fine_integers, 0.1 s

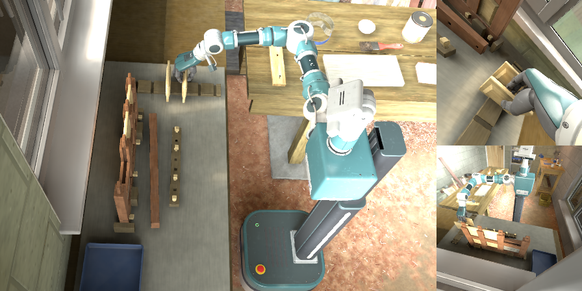R 514 -481 105, 1 -1 -100, 99 14 0, 15, tips 16 28 125, 22 60 126, 4 57 126, -13 54 122, -27 55 110. Base. Camera 559 686 1615, -10 -49 -86, -99 3 10
51413,-48086,10469,20541,23601,-88,1530,1633,2823,12483,2173,5969,12581,419,5738,12567,-1279,5436,12225,-2721,5452,10950,0,0,0

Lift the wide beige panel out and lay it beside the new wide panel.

51429,-48095,10527,20541,23600,-92,1806,1633,2723,12483,2155,6122,12571,419,6038,12567,-1280,5736,12225,-2722,5752,10950,-4,3,1
